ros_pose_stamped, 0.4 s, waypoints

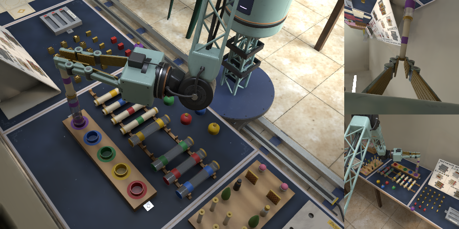R 971 90 302, 57 -82 0, 82 57 0, 20. Base. Camera 1202 711 896, -43 -43 -79, -75 66 5
pose: {position: {x: 0.9706, y: 0.0895, z: 0.3021}, orientation: {x: 0.328, y: 0.625, z: -0.331, w: 0.626}}
gripper: {position: 0.0196}
base: {forward: 0.0000, left: 0.0000, turn_left: 0.000}

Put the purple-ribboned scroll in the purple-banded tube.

pose: {position: {x: 0.9706, y: 0.0894, z: 0.2434}, orientation: {x: 0.327, y: 0.625, z: -0.330, w: 0.627}}
gripper: {position: 0.0105}
base: {forward: 0.0001, left: 0.0000, turn_left: 0.000}
